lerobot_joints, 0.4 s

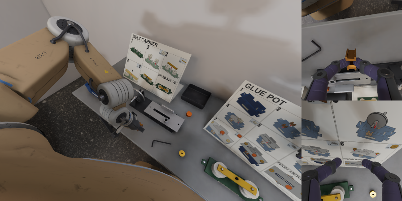R joints -35 126 16 131 -51 -13 -96, 349 -431 1016, 32 -14 -94, -41 -91 0, 39, tips 0 -28 146, 0 28 146. L joints 91 23 -121 136 -67 -41 90, 288 179 910, 30 -11 -95, 33 95 0, 6, tips 0 11 145, 0 -11 146. Torso joints 580. Base. Head 23 53. Camera 85 26 1441, 56 24 -80, 39 -92 0
{"right_j1.pos": -34.7, "right_j2.pos": 125.8, "right_j3.pos": 16.4, "right_j4.pos": 131.3, "right_j5.pos": -51.1, "right_j6.pos": -13.3, "right_j7.pos": -96.3, "right_grip.pos": 31, "right_thumb_x.pos": 0.0, "right_thumb_y.pos": -28.4, "right_thumb_z.pos": 146.2, "right_index_x.pos": 0.0, "right_index_y.pos": 27.7, "right_index_z.pos": 146.2, "left_j1.pos": 90.9, "left_j2.pos": 22.9, "left_j3.pos": -121.2, "left_j4.pos": 136.3, "left_j5.pos": -66.7, "left_j6.pos": -40.6, "left_j7.pos": 89.7, "left_grip.pos": 5, "left_thumb_x.pos": 0.0, "left_thumb_y.pos": 11.0, "left_thumb_z.pos": 144.9, "left_index_x.pos": 0.0, "left_index_y.pos": -11.3, "left_index_z.pos": 145.9, "t1.pos": 579.8, "forward.pos": 0.0, "left.pos": 0.0, "turn_left.pos": 0.0, "pan.pos": 22.9, "tilt.pos": 52.7}

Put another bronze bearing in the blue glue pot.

{"right_j1.pos": -34.7, "right_j2.pos": 125.7, "right_j3.pos": 16.3, "right_j4.pos": 131.3, "right_j5.pos": -51.1, "right_j6.pos": -13.4, "right_j7.pos": -96.4, "right_grip.pos": 31, "right_thumb_x.pos": 0.0, "right_thumb_y.pos": -28.7, "right_thumb_z.pos": 145.5, "right_index_x.pos": 0.0, "right_index_y.pos": 28.0, "right_index_z.pos": 146.3, "left_j1.pos": 99.0, "left_j2.pos": 44.2, "left_j3.pos": -122.1, "left_j4.pos": 137.5, "left_j5.pos": -67.9, "left_j6.pos": -33.2, "left_j7.pos": 97.6, "left_grip.pos": 0, "left_thumb_x.pos": 0.0, "left_thumb_y.pos": -2.4, "left_thumb_z.pos": 139.5, "left_index_x.pos": 0.0, "left_index_y.pos": 9.5, "left_index_z.pos": 135.8, "t1.pos": 579.9, "forward.pos": 0.0, "left.pos": 0.1, "turn_left.pos": 0.0, "pan.pos": 22.8, "tilt.pos": 52.7}
